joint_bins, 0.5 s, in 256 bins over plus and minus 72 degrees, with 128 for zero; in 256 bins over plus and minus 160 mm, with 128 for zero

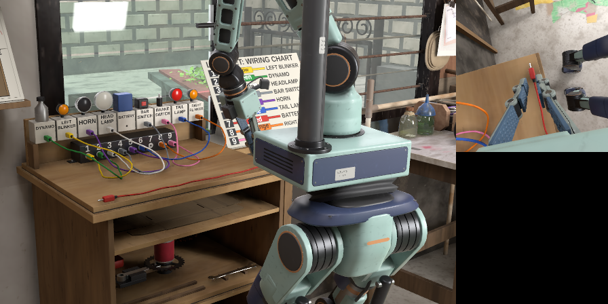R joints -50 28 -30 137 -25 25 126, 347 8 72, 7 -41 -91, -99 -16 0, 19. Torso joints 362. Camera -1146 883 530, 85 -45 -26, -46 -89 1

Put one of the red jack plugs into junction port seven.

132 139 128 129 127 116 128 0 128
